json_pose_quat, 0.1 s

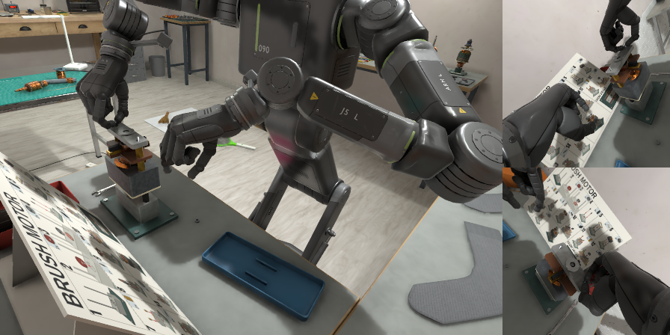R 450 -119 1022, 0 -1 -100, 90 43 -1, 0, tips 18 34 107, 19 55 108, 7 45 63, -10 43 57, -22 42 52. L 439 103 1017, 25 -18 -95, -78 55 -31, 15, tips 15 -26 124, 15 -68 125, 7 -44 74, -10 -40 66, -21 -39 60. Base. Camera 694 490 1303, -64 -56 -52, -69 72 6
{"right": {"position": [0.450, -0.119, 1.022], "rotation": [0.000, -0.533, -0.846, 0.003], "gripper": 0.000, "thumb": [0.018, 0.034, 0.107], "index": [0.019, 0.055, 0.108], "middle": [0.007, 0.045, 0.063], "ring": [-0.010, 0.043, 0.057], "little": [-0.022, 0.042, 0.052]}, "left": {"position": [0.439, 0.103, 1.017], "rotation": [0.073, -0.453, 0.878, -0.137], "gripper": 0.015, "thumb": [0.015, -0.026, 0.124], "index": [0.015, -0.068, 0.125], "middle": [0.007, -0.044, 0.074], "ring": [-0.010, -0.040, 0.066], "little": [-0.021, -0.039, 0.060]}, "base": [0.000, 0.000, 0.000]}

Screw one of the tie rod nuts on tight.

{"right": {"position": [0.448, -0.121, 1.020], "rotation": [0.001, -0.713, -0.701, 0.004], "thumb": [0.020, 0.046, 0.100], "index": [0.022, 0.043, 0.101]}, "left": {"position": [0.438, 0.104, 1.017], "index": [0.015, -0.067, 0.125], "little": [-0.021, -0.039, 0.059]}}
